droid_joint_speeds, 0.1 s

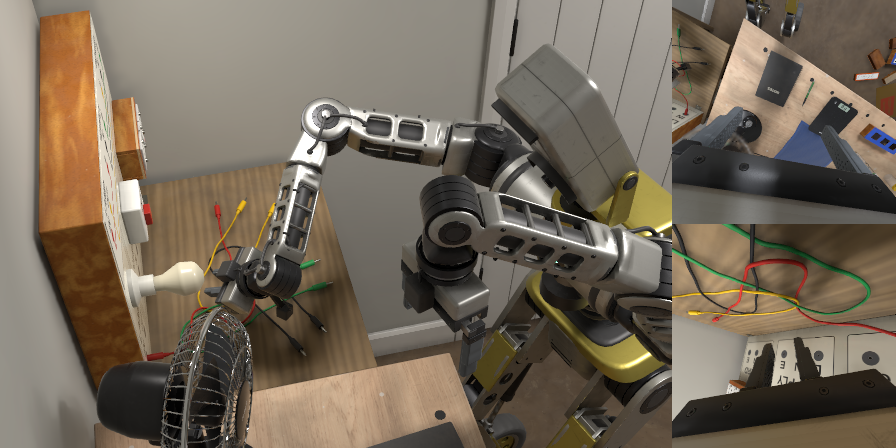R joints 101 41 -120 92 53 -93 99, 542 -371 91, 30 -73 -62, 75 58 -32, 28. L joints 151 12 -131 48 -33 115 -153, 437 162 472, 0 0 -100, 0 100 0, 110. Torso joints 359. Base. Camera 870 705 1367, -33 -61 -72, -87 50 -2

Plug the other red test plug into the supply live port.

[0.01, 0.59, 0.02, 0.25, -0.09, -0.10, 0.28, 0.74, 0.00, 0.01, 0.00, 0.00, 0.00, 0.00, 0.00, 0.00, 0.000, 0.000, 0.000, 0.00]
